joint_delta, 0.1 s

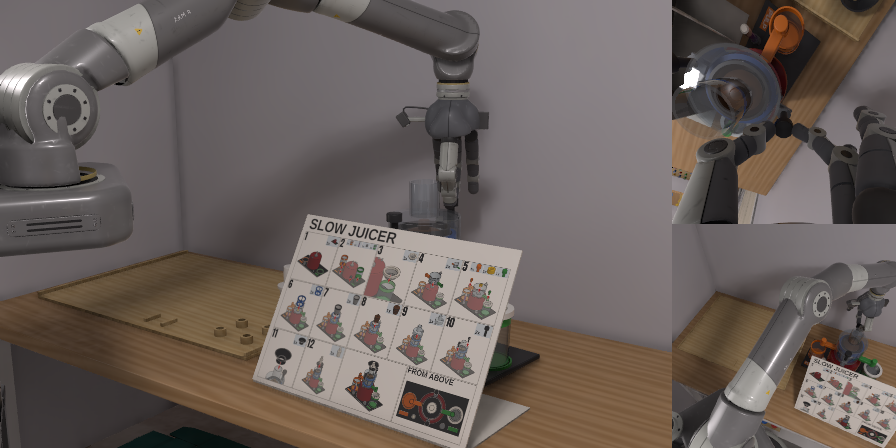R joints -26 58 -29 58 2 83 -81, 760 156 281, 0 0 -100, 54 84 0, 20, tips 0 -23 176, 30 99 175, 0 20 177, -30 97 175. Torso joints 978. Base. Camera 64 -1300 595, 30 93 -22, 95 -31 -2

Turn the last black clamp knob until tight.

R500499502502498498492485t500506498i500499501m500491497r500499500 B500500500
